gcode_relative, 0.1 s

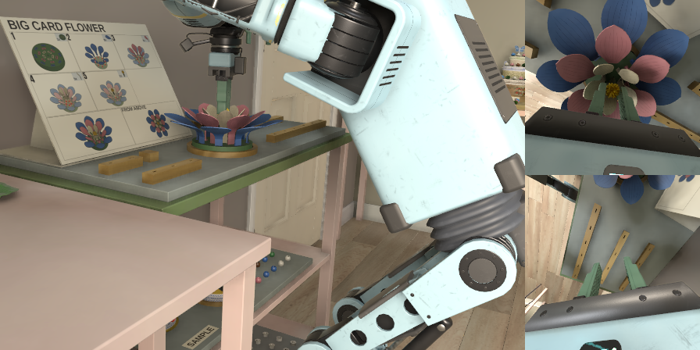R 457 -192 1061, 0 0 -100, 79 61 0, 40. L 408 48 913, 0 0 -100, 32 -95 0, 23. Base. Camera -244 1119 1085, 44 -86 -25, -88 -47 5

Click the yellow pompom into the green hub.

T2 G91 G1 X0.0 Y0.0 Z-1.1 A0.0 B0.0 C0.0 S17.5
